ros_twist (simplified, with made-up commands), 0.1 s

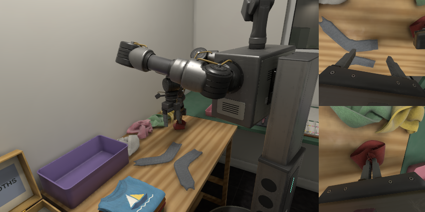R 511 -45 50, 22 -36 -91, 47 -77 42, 5. L 389 152 162, 0 0 -100, 6 -100 0, 90. Base. Camera -331 881 662, 69 -62 -37, -68 -74 -4

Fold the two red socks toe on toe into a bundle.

right_twist: {linear: {x: 0.001, y: 0.005, z: -0.016}, angular: {x: 0.14, y: 0.10, z: 0.00}}
right_gripper: {position: 0.006}
left_twist: {linear: {x: 0.000, y: 0.000, z: 0.000}, angular: {x: 0.00, y: 0.00, z: 0.00}}
left_gripper: {position: 0.090}
cmd_vel: {linear: {x: 0.000, y: 0.000}, angular: {z: 0.00}}
